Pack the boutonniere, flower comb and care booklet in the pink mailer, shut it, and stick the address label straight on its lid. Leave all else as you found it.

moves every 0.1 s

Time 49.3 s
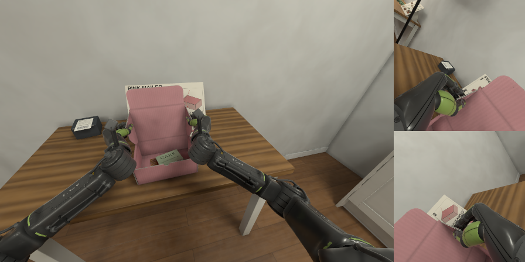C536 R493578381437517575577500564000t516537624i521551626m505551624r488550621l472560609e569604308 L434579366519518597598500481000t516463624i522449625m504449623r487451621l472441609e400597267

R487501495499505500500e479502503 L515499501500495500500e517502513
R490501497500502500500e488501502 L512499501
Li498513494m501505498
hold
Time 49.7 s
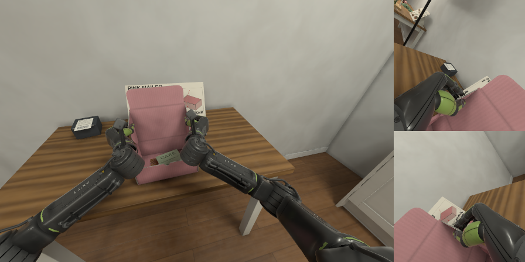C536 R492578381443517580581500558000t516538624i521551626m505552624r488550621l472560609e563605309 L436579366512518598599500488000t516462624i521448625m504448624r487451621l472441609e404597270

R494501498 L509499501500503499500
hold
Rt500516494i499488495m500496498 L508499501t501484494i499510496m500504498r501503499
R496501499499495500500t500506498i500496498m500499499r500499500 L506499501500504500500t500494498i500504498m500502499r500501500
